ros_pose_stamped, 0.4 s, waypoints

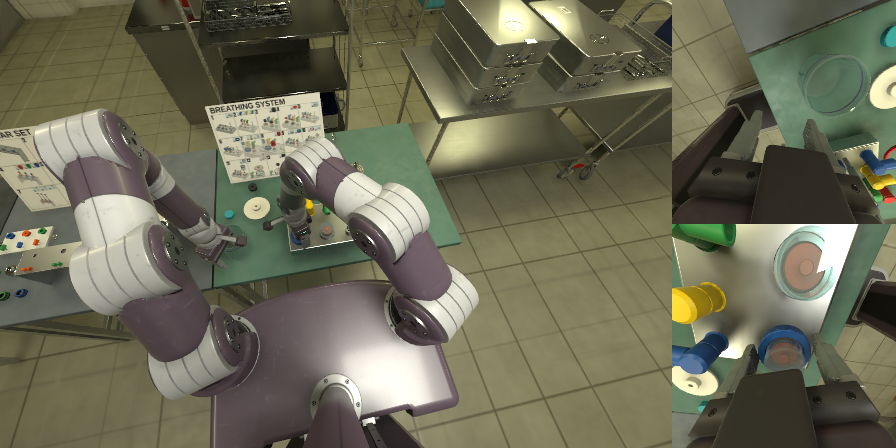R 413 35 70, 1 1 -100, -94 -34 -1, 78. L 354 259 142, 1 0 -100, 87 -50 1, 60. Base. Camera 6 -11 889, 46 -9 -88, -20 -98 0
right_pose: {position: {x: 0.4134, y: 0.0348, z: 0.0699}, orientation: {x: -0.820, y: 0.572, z: -0.002, w: 0.007}}
right_gripper: {position: 0.0782}
left_pose: {position: {x: 0.3542, y: 0.2591, z: 0.1425}, orientation: {x: 0.866, y: 0.501, z: 0.002, w: 0.002}}
left_gripper: {position: 0.0604}
base: {forward: 0.0000, left: 0.0000, turn_left: 0.000}

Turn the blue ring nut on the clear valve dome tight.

right_pose: {position: {x: 0.4126, y: 0.0340, z: 0.0696}, orientation: {x: -0.990, y: 0.140, z: -0.001, w: 0.001}}
left_pose: {position: {x: 0.3542, y: 0.2592, z: 0.1425}, orientation: {x: 0.866, y: 0.501, z: 0.002, w: 0.002}}
